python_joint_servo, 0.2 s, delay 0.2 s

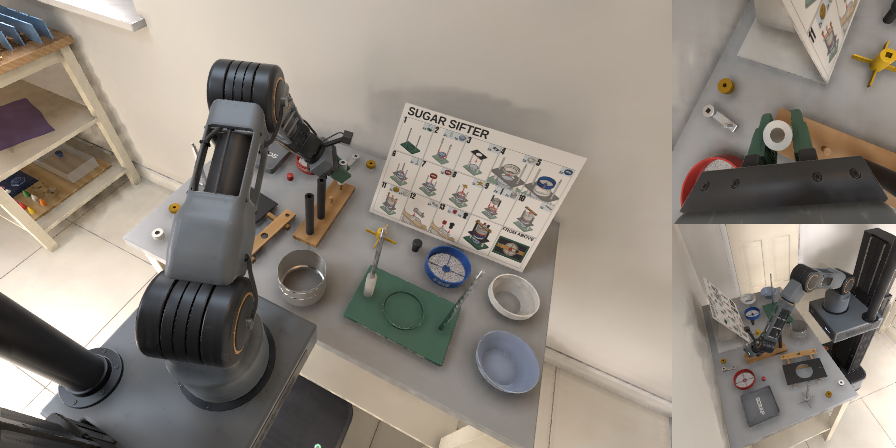R joints -19 58 84 -66 51 128, 620 54 79, 36 -62 -70, -86 -51 0, 20. Torso joints 509. Base. Camera -36 -217 741, 57 25 -78, 45 -89 5
arm.servo_j([-0.334, 1.004, 1.469, -1.144, 0.884, 2.240])
arm.gripper.move(0.020)
torso.move(0.509)
base.move(0.000, 0.000, 0.000)

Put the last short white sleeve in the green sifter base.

arm.servo_j([-0.256, 0.696, 1.803, -1.316, 0.734, 2.205])
arm.gripper.move(0.000)
base.move(0.000, 0.000, -0.001)
